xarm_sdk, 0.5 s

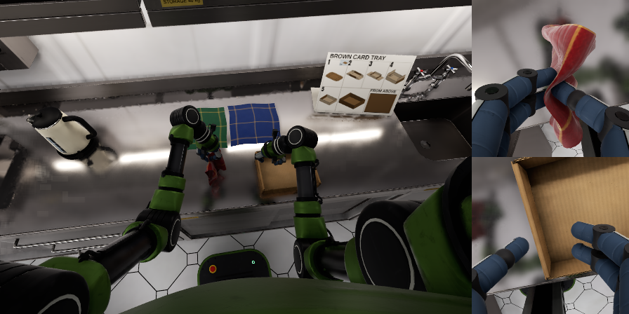R 489 -208 147, 17 -3 -98, -17 -99 0, 40, tips 0 -29 145, 12 28 146, -12 28 147. L 533 36 157, 3 5 -100, -46 -88 -6, 0, tips 0 9 143, 12 -2 146, -12 -2 146. Base. Camera 99 -10 928, 48 -7 -88, -15 -99 0
right.set_servo_cartesian([489.0, -207.6, 147.1, -179.9, -10.0, -9.7])
right.set_gripper_position(271)
right.move_thumb(0.0, -29.5, 145.3)
right.move_index(11.5, 27.8, 146.4)
right.move_middle(-11.5, 27.9, 146.8)
left.set_servo_cartesian([533.1, 36.5, 157.2, -176.6, 0.1, -27.7])
left.set_gripper_position(0)
left.move_thumb(0.0, 9.4, 143.1)
left.move_index(11.5, -2.5, 145.6)
left.move_middle(-11.5, -2.4, 145.5)
base.move(0.0, 0.0, 0.0)

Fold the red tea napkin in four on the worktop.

right.set_servo_cartesian([489.0, -207.5, 146.8, -179.9, -10.0, -9.7])
right.set_gripper_position(274)
right.move_index(11.5, 28.7, 146.5)
right.move_middle(-11.5, 28.2, 146.9)
left.set_servo_cartesian([526.7, 71.7, 167.5, -178.6, 0.0, -11.5])
left.set_gripper_position(1)
left.move_thumb(0.0, -14.5, 129.2)
left.move_index(11.5, 18.4, 133.6)
left.move_middle(-11.5, 17.7, 133.7)
base.move(0.1, 0.1, 0.0)
